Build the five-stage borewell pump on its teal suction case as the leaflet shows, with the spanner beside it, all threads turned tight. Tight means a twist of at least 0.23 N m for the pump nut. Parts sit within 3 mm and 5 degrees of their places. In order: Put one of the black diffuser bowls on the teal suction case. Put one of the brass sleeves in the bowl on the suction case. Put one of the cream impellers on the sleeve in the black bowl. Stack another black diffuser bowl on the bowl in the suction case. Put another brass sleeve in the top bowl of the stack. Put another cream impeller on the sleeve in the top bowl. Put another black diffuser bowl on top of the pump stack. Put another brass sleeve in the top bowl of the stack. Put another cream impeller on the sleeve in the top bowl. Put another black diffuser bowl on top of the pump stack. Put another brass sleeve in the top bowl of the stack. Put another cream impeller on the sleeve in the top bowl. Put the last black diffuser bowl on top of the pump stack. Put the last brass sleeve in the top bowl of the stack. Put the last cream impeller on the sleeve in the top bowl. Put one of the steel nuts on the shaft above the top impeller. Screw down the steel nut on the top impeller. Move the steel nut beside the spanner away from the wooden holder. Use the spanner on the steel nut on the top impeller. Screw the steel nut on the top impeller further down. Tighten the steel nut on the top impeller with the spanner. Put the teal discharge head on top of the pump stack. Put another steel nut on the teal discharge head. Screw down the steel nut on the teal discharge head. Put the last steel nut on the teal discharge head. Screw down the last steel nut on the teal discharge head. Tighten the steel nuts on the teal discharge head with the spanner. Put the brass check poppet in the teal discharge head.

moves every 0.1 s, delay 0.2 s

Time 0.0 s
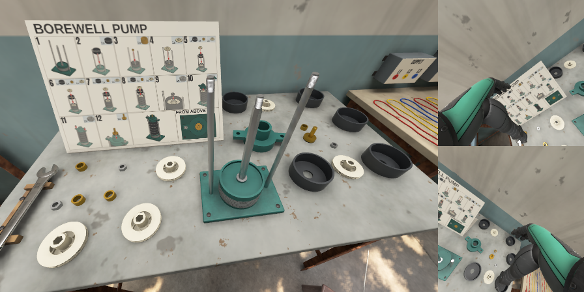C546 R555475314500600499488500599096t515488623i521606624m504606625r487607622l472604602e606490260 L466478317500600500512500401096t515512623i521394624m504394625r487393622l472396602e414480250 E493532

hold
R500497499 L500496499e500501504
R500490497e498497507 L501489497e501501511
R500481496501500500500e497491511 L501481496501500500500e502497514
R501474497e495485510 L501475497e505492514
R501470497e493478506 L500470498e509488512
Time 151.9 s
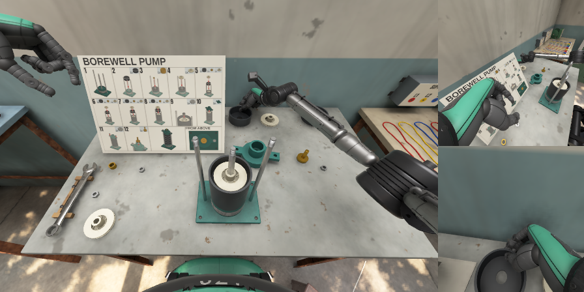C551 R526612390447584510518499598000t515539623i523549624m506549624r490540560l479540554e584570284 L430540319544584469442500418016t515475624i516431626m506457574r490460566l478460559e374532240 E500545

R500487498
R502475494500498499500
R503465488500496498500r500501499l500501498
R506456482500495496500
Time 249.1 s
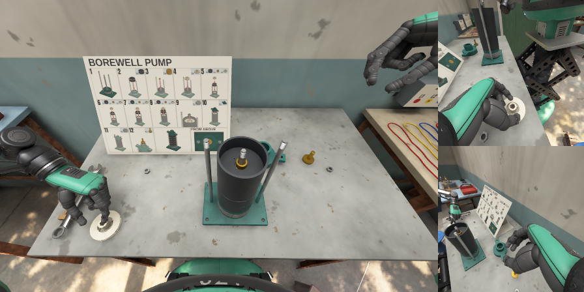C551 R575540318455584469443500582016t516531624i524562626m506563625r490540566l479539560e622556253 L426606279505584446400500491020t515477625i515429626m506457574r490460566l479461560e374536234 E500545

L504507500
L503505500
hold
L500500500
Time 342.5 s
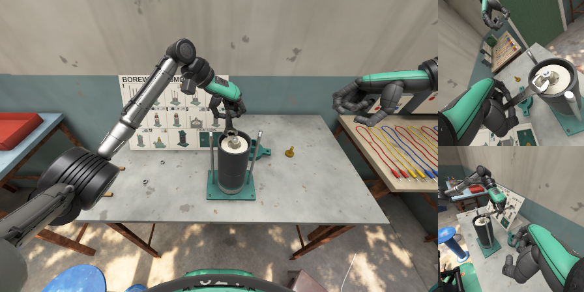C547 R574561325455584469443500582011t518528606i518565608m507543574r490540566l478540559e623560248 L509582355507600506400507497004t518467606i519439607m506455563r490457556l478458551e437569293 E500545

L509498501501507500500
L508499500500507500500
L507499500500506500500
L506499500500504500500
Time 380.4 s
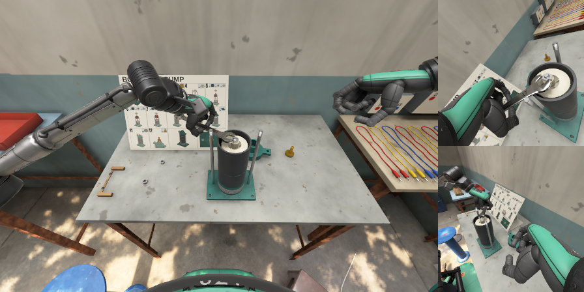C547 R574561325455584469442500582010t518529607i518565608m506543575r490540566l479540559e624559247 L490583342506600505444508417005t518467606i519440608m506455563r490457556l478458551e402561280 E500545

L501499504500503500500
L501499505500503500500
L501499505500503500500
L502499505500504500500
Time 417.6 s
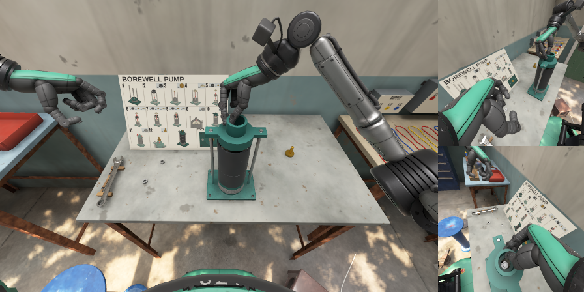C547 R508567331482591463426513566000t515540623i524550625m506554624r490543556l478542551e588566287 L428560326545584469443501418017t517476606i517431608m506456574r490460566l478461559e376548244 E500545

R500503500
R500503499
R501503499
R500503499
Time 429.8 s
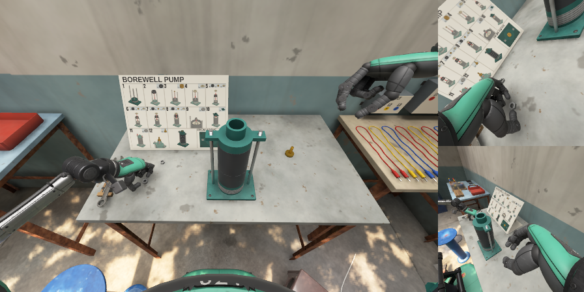C547 R574554326455584469442500582021t515529624i524565626m507565626r490541566l479539560e620563255 L433634330500600500450500413016t517475606i517432608m506457575r490460566l479461559e388577232 E500545

L500506500500502500500
L500505501500502500500
L500505502
L500505502
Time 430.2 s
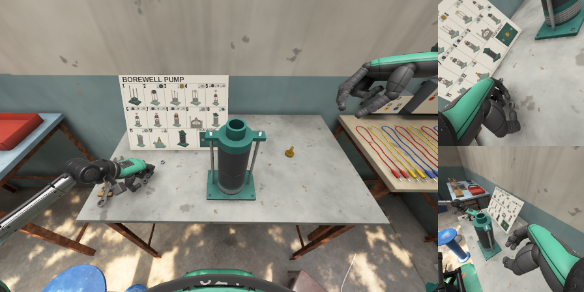C547 R574554326455584469442500582021t515529624i524565626m507565626r490541566l479539560e620563255 L433636330500600501448500415016t517475606i517432608m506457575r490460566l479461559e388577232 E500545

L499505502
L499504502
L500503503
L500504503
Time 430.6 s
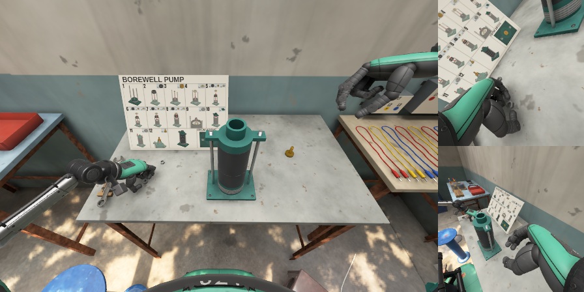C547 R574554326455584469442500582021t515529624i524565626m507565626r490541566l479539560e620563255 L433638330500600500447500415016t517475606i517432608m506457575r490460566l479461559e389578233 E500545

L499504503
L499504503
L500499499
L500499498
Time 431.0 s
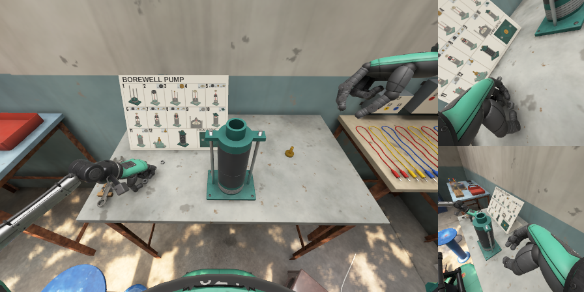C547 R574554326455584469442500582021t515529624i524565626m507565626r490541566l479539560e619563255 L432639332500600501447501415015t517475606i517433607m506457575r490460566l479461559e390580234 E500545

hold
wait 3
Lt500496500i500504500
Lt500495500i500505500
hold
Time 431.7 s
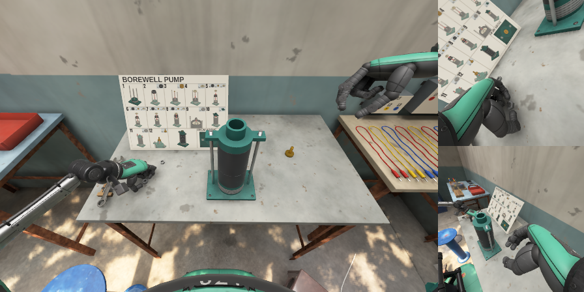C547 R574554326455584469442500582021t515529624i524565626m507565626r490541566l479539560e619563255 L433639331500600500447500415016t517475606i517432608m506457575r490460566l479461559e389579234 E500545

Li500505500
Lt500498500i500505500
Lt500498500i500505500
Li500503500
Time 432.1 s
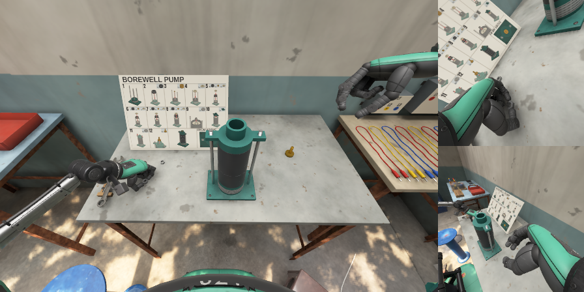C547 R574554326455584469442500582021t515529624i524565626m507565626r490541566l479539560e619563255 L433639331500600500447500415007t517470606i518438608m506457575r490460566l479461559e389579234 E500545

Lt500500499i500502499m500500499
Lt501497498i501504498m500500497r500500498l500500498
Lt501495497i501505497r500500497
Lm500500497r500500497l501500497
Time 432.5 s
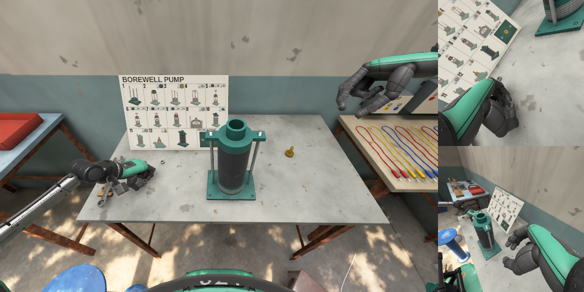C547 R574554326455584469442500582021t515529624i524565626m507565626r490541566l479539560e619563255 L433639331500600500447500415006t517469607i518440608m506457574r490460566l479461559e389579234 E500545

Lt500494498i501507497m500500497r500500497
Lt500495498m500500497r500500497l501499498
Lm500500497r500500497l500500498
Lm500500497r500500497l500500498
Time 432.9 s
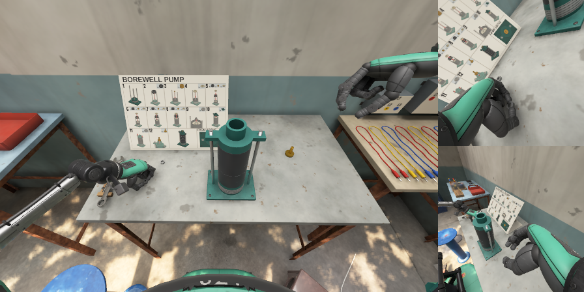C547 R574554326455584469442500582021t515529624i524565626m507565626r490541566l479539560e620563255 L433639331500600500447500415005t518468606i518440608m506456570r490460562l479460556e389579234 E500545

L500497500
L500490500m500500497r500499497l500499498
L502480500
L506470499500499499500
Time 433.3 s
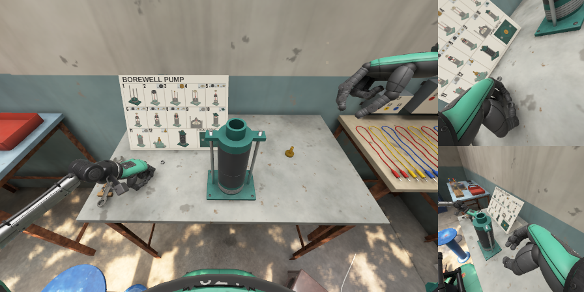C547 R574554326455584469442500582021t515529624i524565626m507565626r490541566l479539560e620563255 L433638331500600500447500415005t518468606i518440608m506456566r490460559l479460553e389579234 E500545

L511462499499499499500m500499498r499499499l500499499
L515454499499499499500
L519449499499499499500
L520446498499498498500r500498499
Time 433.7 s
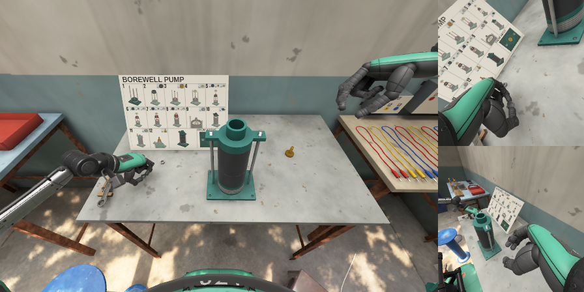C547 R574554326455584469442500582021t515529624i524565626m507565626r490541566l479539560e620563255 L435628331501600500448501415005t518468606i518440608m506456564r490459557l478459552e387576234 E500545

L520446498499498498500
L520447498499498498500
L522448499499499498500
L524449499498499498500
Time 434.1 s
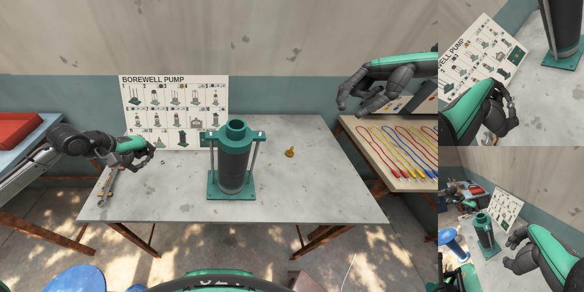C547 R574554326455584469442500582021t515529624i524565626m507565626r490541566l479539560e619563255 L443607330503600499450501413005t518468606i518440608m506455563r490457556l478458551e385573239 E500545

L527450499499498499500
L530452499500497500500
L536456500500496501500
L543464501501495502500
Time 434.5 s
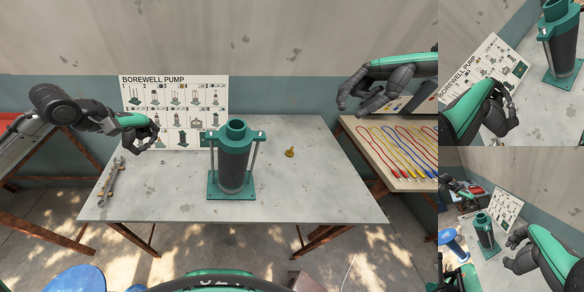C547 R574554326455584469442500582021t515529624i524565626m507565626r490541566l479539560e620563255 L452586330505600498452501412005t518468606i518440608m506455563r490457556l478458551e388572251 E500545

L549472502501494502500
L553480502501495502500
L554486503501495502500
L551491503501496502500
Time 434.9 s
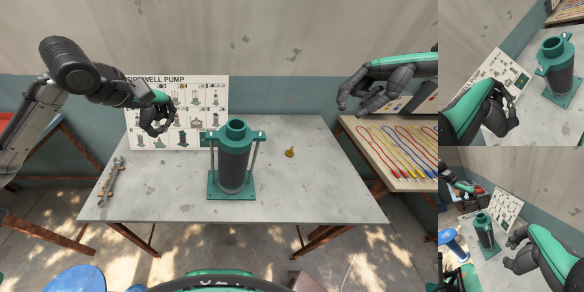C547 R574554326456584469442500582021t515529624i524565626m507565626r490541566l479539560e620563255 L469571330503600499459500409005t518468606i518440608m506455563r490457556l478458551e399571270 E500545

L544496502501496501500
L530501501
L517505501501499500500
L506506501
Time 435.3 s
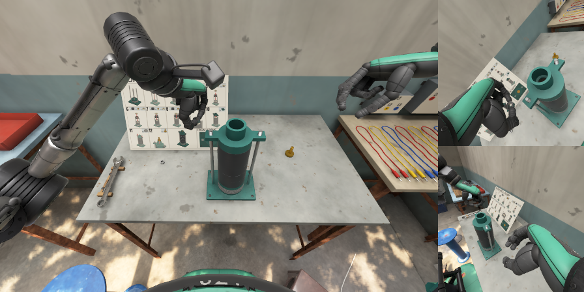C547 R574554326455584469442500582021t515529624i524565626m507565626r490541566l479539560e619563255 L489567331500600500465500406005t518468606i518440608m506455563r490457556l478458551e416569286 E500545

L501505500
L500503500
L500501500
hold
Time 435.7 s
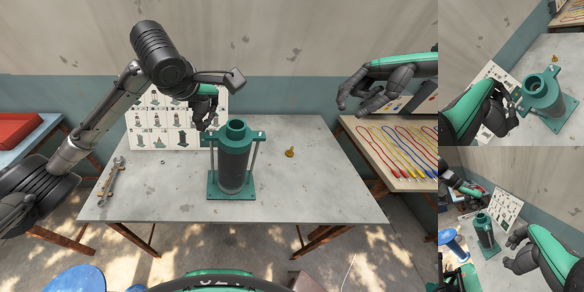C547 R574554326455584469442500582021t515529624i524565626m507565626r490541566l479539560e620563255 L494569331500600501465501406005t518468606i518440608m506455563r490457556l478458551e419570287 E500545

hold
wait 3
L500500499500500501500
L501501497501500503500
L502502496502500505500
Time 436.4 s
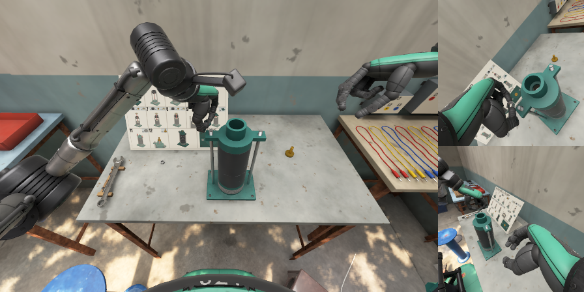C547 R574554326455584469442500582021t515529624i524565626m507565626r490541566l479539560e620563255 L494569332500600501465501406005t518468606i518440608m506455563r490457556l478458551e419570287 E500545

L503503495502500505500
L503503495502500505500
L503503494501500506500
L503502495501500506500e501491506
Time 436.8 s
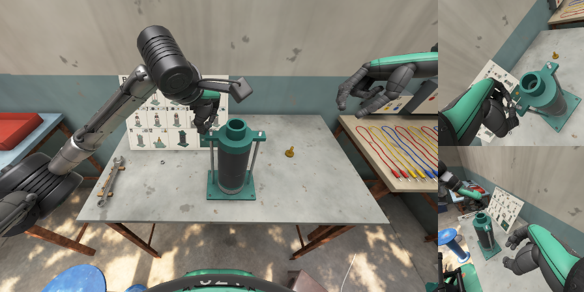C547 R574554326455584469442500582021t515529624i524565626m507565626r490541566l479539560e619563255 L494570330494600503466501406005t518468606i518440608m506455563r490457556l478458551e420569288 E500545

L502502497501500504500t499495498i502508496e497489505
L501503498501500502500e495491503
L500503498
L500503499
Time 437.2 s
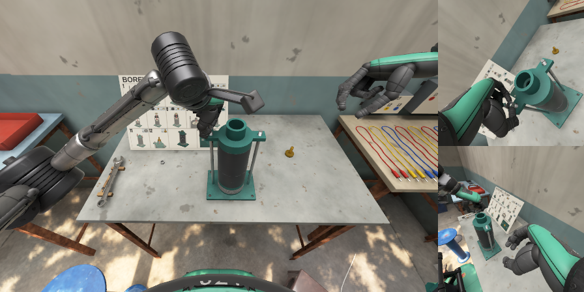C547 R574554326455584469442500582021t515529624i524565626m507565626r490541566l479539560e619563255 L495571329487599505466500406005t518468606i519440608m506455563r490457556l478458551e420566290 E500545

L500500500
hold
hold
L499499499
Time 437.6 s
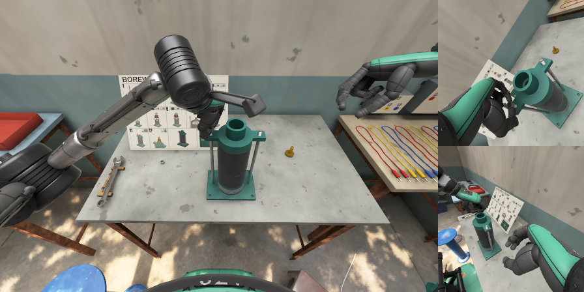C547 R574554326455584469442500582021t515529624i524565626m507565626r490541566l479539560e619563255 L495572328487599505466500406005t517468606i519440608m506455563r490457556l478458551e420565290 E500545

hold
hold
hold
L499499500
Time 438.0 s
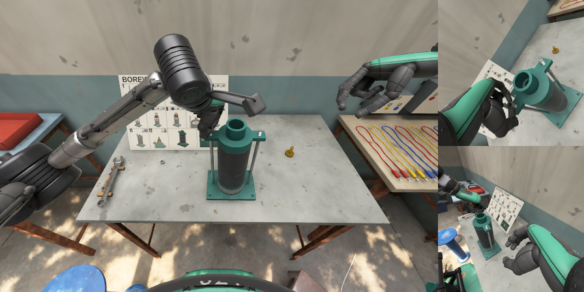C547 R574554326455584469442500582021t515529624i524565626m507565626r490541566l479539560e619563255 L495572328487599505466500406005t517468606i519440608m506455563r490457556l478458551e420565290 E500545

Le497493502
hold
L498501500e494491501
L499502500500500500500e495494500
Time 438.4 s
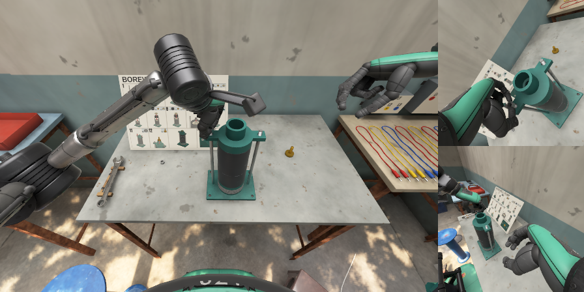C547 R574554326455584469442500582021t515529624i524565626m507565626r490541566l479539560e619563255 L495571328487599505465500406005t517468606i519440608m506455563r490457556l478458551e419564290 E500545

L499502500
L499503500
L499504500
L499505500
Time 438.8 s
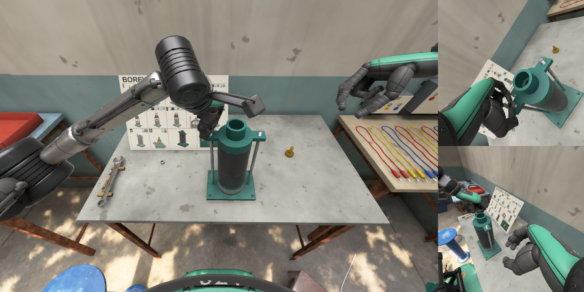C547 R574554326455584469442500582021t515529624i524565626m507565626r490541566l479539560e619563255 L495572329486599505466500406005t517468606i519440608m506455563r490457556l478458551e418562290 E500545

L499504500
L499504500
L499500500
L499499500
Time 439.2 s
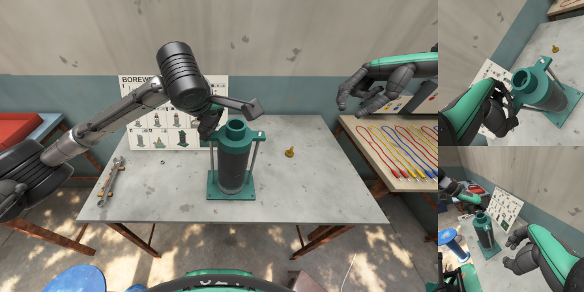C547 R574554326455584469442500582021t515529624i524565626m507565626r490541566l479539560e619563255 L495574329486599505466500406005t517468607i519440608m506455563r490457556l478458551e417563290 E500545

hold
hold
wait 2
Lt500497498i500505497
Lt500499499i500502499
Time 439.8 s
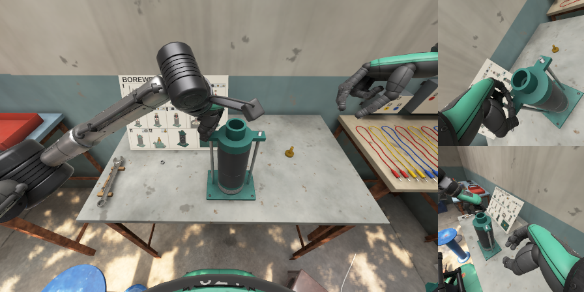C547 R574554326455584469442500582021t515529624i524565626m507565626r490541566l479539560e619563255 L495574329486599505465500406005t517468607i519440608m506455563r490457556l478458551e417563290 E500545

Lt500501500i500499500
Lt500502500
Lt499503500i500498500
Lt500503500i500497500
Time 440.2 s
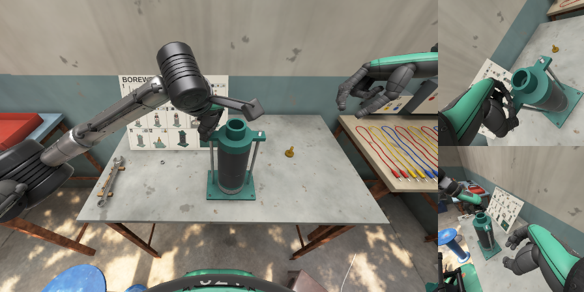C547 R574554326455584469442500582021t515529624i524565626m507565626r490541566l479539560e619563255 L495574329486599505466500406007t518469607i519439608m506455563r490457556l478458551e417563290 E500545

Li500497500
Li499497500m500501504r500502504l500502502
Lm500501507r500501504l501502503
Lt500499500m500501507r500502507l501502505
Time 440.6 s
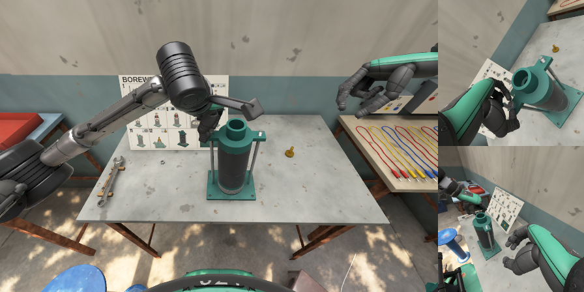C547 R574554326455584469442500582021t515529624i524565626m507565626r490541566l479539560e619563255 L495574329486599505466500406011t517472607i519436608m506455563r490457556l478458551e417563290 E500545

Lm500500506
Lm500500504r500501505
Lm500500503r500500502l500500502
L500500499500500499500i500501499r500500502l500500503
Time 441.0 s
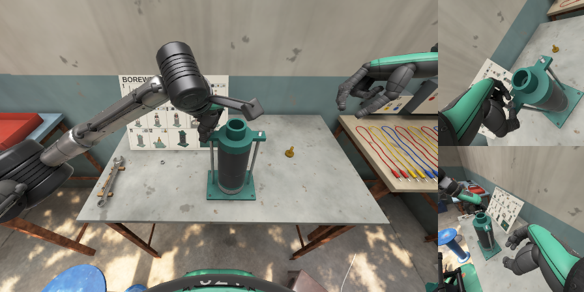C547 R574554326455584469442500582021t515529624i524565626m507565626r490541566l479539560e620563255 L495574329487599505466500406011t517471607i518434608m506457572r490460564l479461557e417563290 E500545

L500500499499500496500t500499500l500500502
L499501500497499492500i500501500
L499501500496499491500
L497501501496500491500
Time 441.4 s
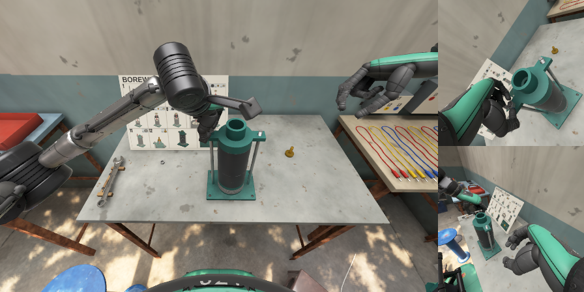C547 R574554326455584469442500582021t515529624i524565626m507565626r490541566l479539560e619563255 L495574329490599504466500406010t517471607i518435608m506457574r490460566l479461559e417564289 E500545

L491500503
L486500504
L493500496
L504500488
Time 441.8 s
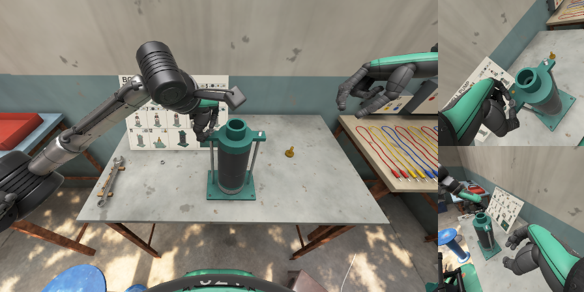C547 R574554326455584469442500582021t515529624i524565626m507565626r490541566l479539560e619563255 L492574329500600500466500406009t518470607i518435608m506457574r490460566l479461559e412566285 E500545

L516500488
L521500494
L519500502i501504499
L509500510i501504498
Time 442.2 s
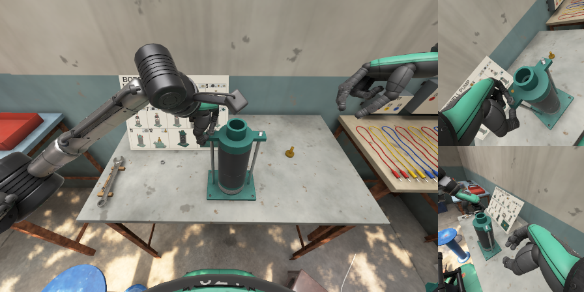C547 R574554326455584469442500582021t515529624i524565626m507565626r490541566l479539560e620563255 L496574326500600500466500406011t518470607i517432609m506457574r490460566l479461559e413567285 E500545

L495499514i500501499
L484500513
L478500506
L479500499
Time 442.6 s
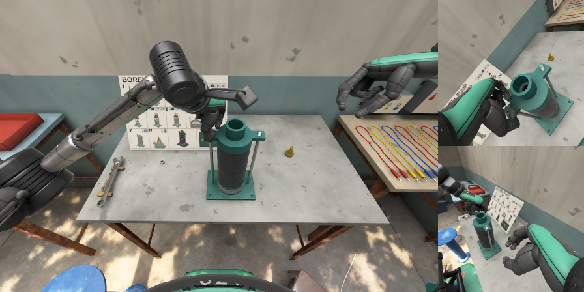C547 R574554326455584469442500582021t515529624i524565626m507565626r490541566l479539560e619563255 L497574330500600500465499406011t521473608i518436607m506457574r490460566l479461559e415566288 E500545

L491500492t496496498
L505501486t499499499
L517500487
L522499493
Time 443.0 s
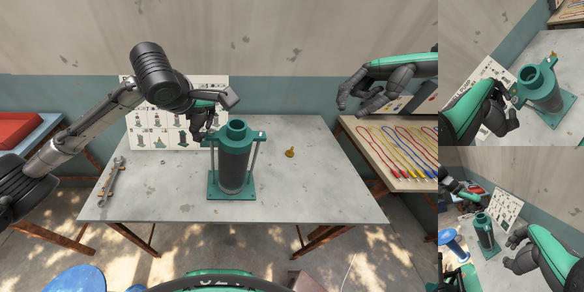C547 R574554326455584469442500582021t515529624i524565626m507565626r490541566l479539560e620563255 L492574328500600500466500406008t517470606i518436607m506457574r490460566l479461559e412567284 E500545

L519500502
L508500510i501503499
L494500514i500501500
L483499513
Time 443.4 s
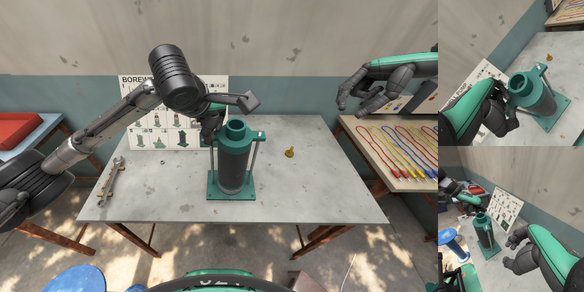C547 R574554326455584469442500582021t515529624i524565626m507565626r490541566l479539560e619563255 L499575328499600500466499406009t517470606i518436607m506457574r490460566l479461559e417567288 E500545

L478500506
L479500499
L490501492
L504501487e499499500
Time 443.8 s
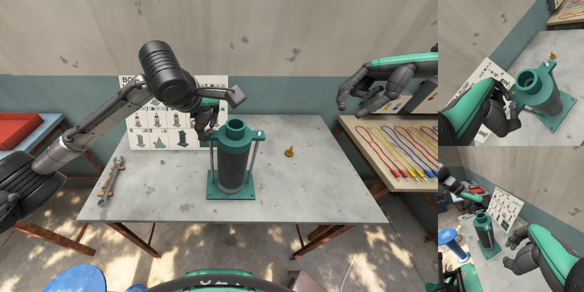C547 R574554326455584469442500582021t515529624i524565626m507565626r490541566l479539560e619563255 L492574330500600500466500406009t518471607i518436608m506457574r490460566l479461559e412567286 E500545

L517500488
L522499493
L520500501
L509500510500500500500
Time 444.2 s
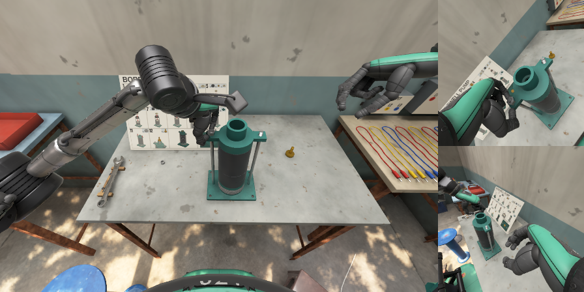C547 R574554326455584469442500582021t515529624i524565626m507565626r490541566l479539560e620563255 L496575326500600500466500406010t517470606i517433609m506457574r490460566l479461559e413566285 E500545

L494499515
L483500513
L478500505
L479500499t496498499
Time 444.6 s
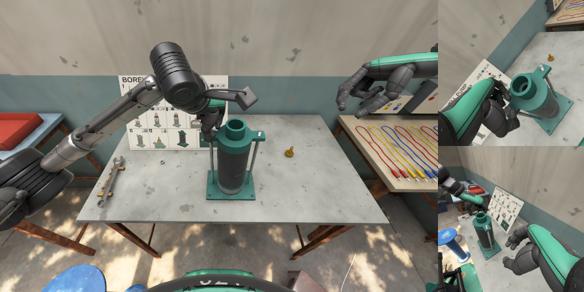C547 R574554326455584469442500582021t515529624i524565626m507565626r490541566l479539560e619563255 L498575330500600499466499406010t520471607i518436608m506457574r490460566l479461559e416566288 E500545

L490501492t496497499
L504501487t499499500
L516500488
L522499494
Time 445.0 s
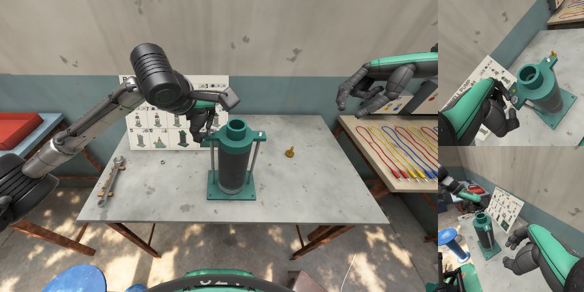C547 R574554326455584469442500582021t515529624i524565626m507565626r490541566l479539560e620563255 L492575328500600500466500406009t517470606i518436608m506457574r490460566l479461559e412566284 E500545

L519500501
L509500510i501503499
L494499514i500501500
L483499513
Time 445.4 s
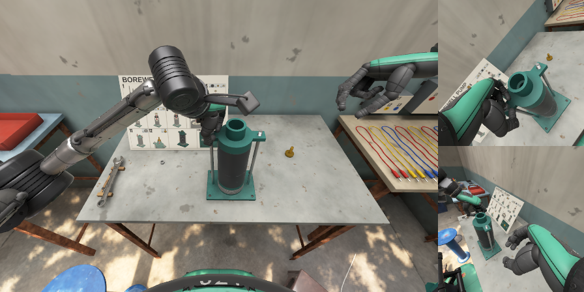C547 R574554326455584469442500582021t515529624i524565626m507565626r490541566l479539560e619563255 L499575327500600500466500406008t517470607i518436608m506457574r490460566l479461559e416567287 E500545

L478500505
L479500499
L491501492t497497498
L505501487
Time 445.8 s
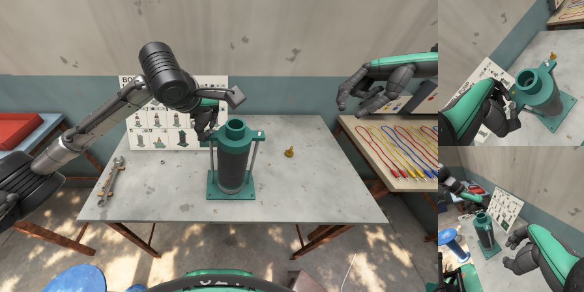C547 R574554326455584469442500582021t515529624i524565626m507565626r490541566l479539560e619563255 L493575331500600500466500406010t518471607i518436608m506457574r490460566l479461559e413567287 E500545

L517500488
L522499493t501500500
L519500501
L509500510
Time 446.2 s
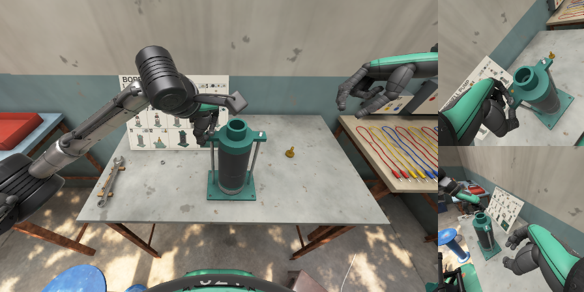C547 R574554326455584469442500582021t515529624i524565626m507565626r490541566l479539560e620563255 L496575326500600500466500406010t517470606i517433609m506457574r490460566l479461559e413567285 E500545

L494500515t500501500
L483500513e486496495
L478500505t499500500
L479500499
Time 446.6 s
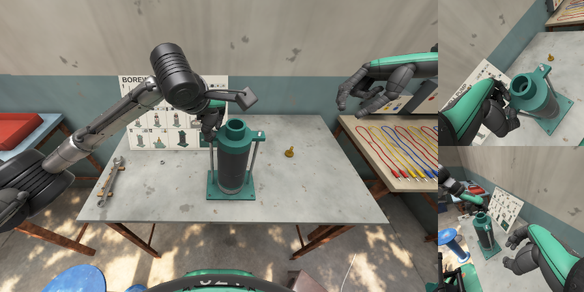C547 R574554326455584469442500582021t515529624i524565626m507565626r490541566l479539560e619563255 L498575330500600499466499406010t520471607i518436608m506457574r490460566l479461559e417567288 E500545

L490501492t495497499
L504500487t498499500
L516499488t500499500
L522499493t501500500
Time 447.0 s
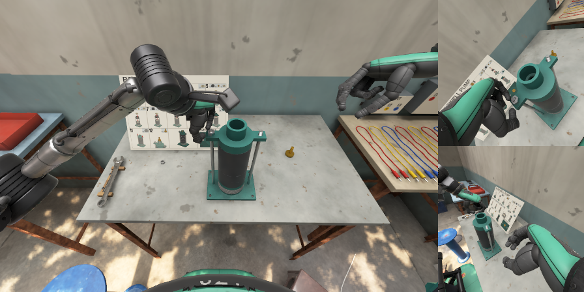C547 R574554326455584469442500582021t515529624i524565626m507565626r490541566l479539560e620563255 L493575327500600500466500406009t516470607i518436608m506457574r490460566l479461559e412567284 E500545

L520500501
L509501510
L494500515
L483500513
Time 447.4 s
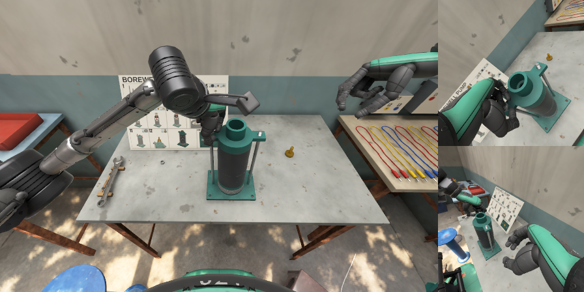C547 R574554326455584469442500582021t515529624i524565626m507565626r490541566l479539560e619563255 L499575327500600500466500406009t517470607i518436608m506457574r490460566l479461559e416567287 E500545

L479500505
L479500499
L490501492t495497498
L504501487t499499499
